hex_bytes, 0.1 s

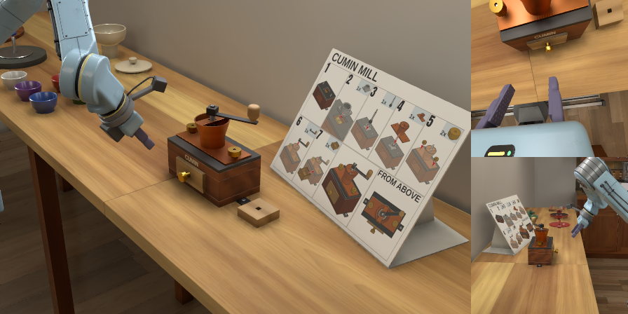R -170 527 1096, 46 82 35, 61 0 -79, 60. Base. Camera 672, 0 45 89, 100 -1 0

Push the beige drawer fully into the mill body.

done
